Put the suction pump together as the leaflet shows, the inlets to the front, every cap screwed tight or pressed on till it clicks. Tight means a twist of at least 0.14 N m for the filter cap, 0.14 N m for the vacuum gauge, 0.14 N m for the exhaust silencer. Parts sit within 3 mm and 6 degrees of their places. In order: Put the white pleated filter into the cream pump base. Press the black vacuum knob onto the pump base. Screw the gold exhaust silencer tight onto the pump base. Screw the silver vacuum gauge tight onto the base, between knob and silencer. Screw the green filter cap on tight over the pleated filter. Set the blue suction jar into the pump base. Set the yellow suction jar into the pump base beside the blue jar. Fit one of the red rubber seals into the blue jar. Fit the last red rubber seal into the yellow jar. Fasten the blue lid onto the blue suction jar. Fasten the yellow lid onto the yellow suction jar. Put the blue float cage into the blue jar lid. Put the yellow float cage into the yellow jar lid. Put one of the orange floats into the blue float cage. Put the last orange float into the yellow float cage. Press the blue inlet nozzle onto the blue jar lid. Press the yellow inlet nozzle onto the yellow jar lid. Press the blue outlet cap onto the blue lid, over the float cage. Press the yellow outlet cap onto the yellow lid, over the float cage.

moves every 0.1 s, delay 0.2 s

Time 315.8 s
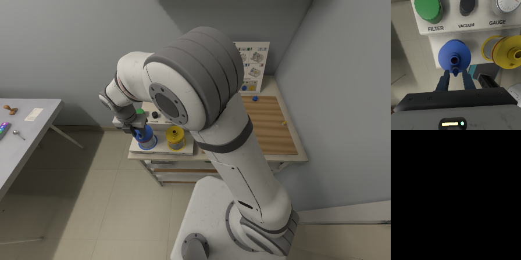C557 R439642333500600500600500496030e502532287 E520557

R550496511
R552500511
R552503511
R552504511
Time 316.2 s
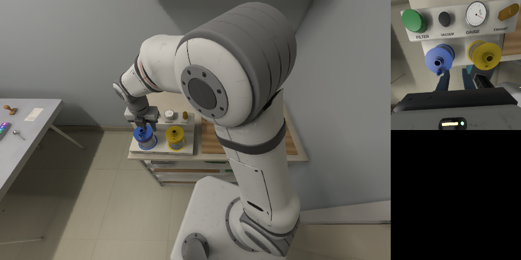C557 R454636336499600500600501496030e512526284 E520557

R552505511
R552506511
R552507510500501499500
R551507511
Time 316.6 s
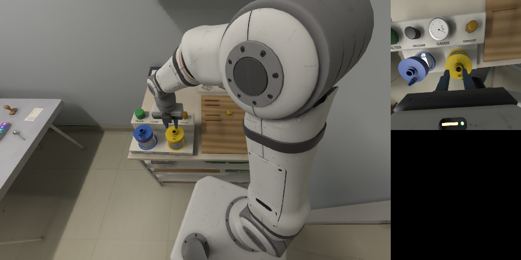C557 R477637342499600500600501496030e523522284 E520557

R551508511
R551508511500500500500
R552507511
R552507511
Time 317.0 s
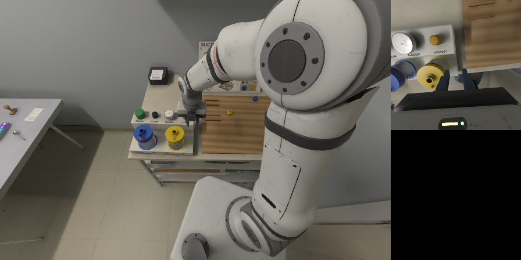C557 R503641347500600500600500496030e534521285 E520557

R551508511
R551508511
R551508511
R552508511
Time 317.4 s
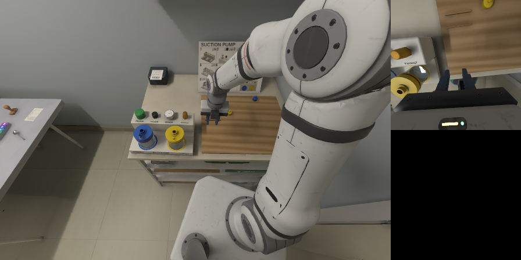C557 R523644351499600500600501496030e540521287 E520557

R552508512
R551508512
R551509512
R552509512
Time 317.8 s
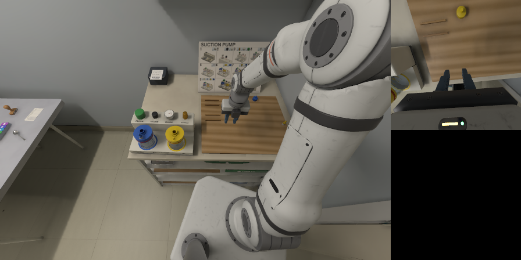C557 R545648356499600500600501495030e548522292 E520557

R552509512
R551510512
R551510512500501500500
R551510512
